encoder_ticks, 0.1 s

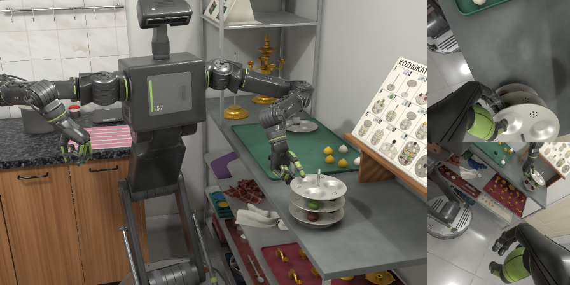R joints 74 100 -61 122 118 -84 -50, 279 -379 223, -7 -22 -97, 26 94 -23, 18, tips 15 31 124, 23 63 126, 6 63 125, -10 40 66, -21 39 60. L joints 61 62 -72 121 47 -78 -111, 499 291 113, 91 15 -39, 39 7 92, 17, tips 15 -31 124, 24 -63 125, 6 -63 125, -10 -41 64, -21 -39 59. Torso joints 458. Base. Camera 1650 -538 800, -84 38 -37, 42 91 -1
2886,3187,1353,3437,3390,1087,1475,18,15,31,124,23,63,126,6,63,125,-10,40,66,-21,39,60,2740,2752,1231,3424,2581,1159,787,17,15,-31,124,24,-63,125,6,-63,125,-10,-41,64,-21,-39,59,458,0,0,2048

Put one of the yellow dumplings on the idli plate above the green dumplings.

2886,3188,1353,3438,3390,1088,1475,17,15,32,124,23,63,126,6,63,125,-10,41,66,-21,39,60,2735,2758,1230,3446,2575,1152,801,17,15,-30,124,24,-64,125,6,-63,125,-10,-40,65,-21,-39,59,458,0,0,2048
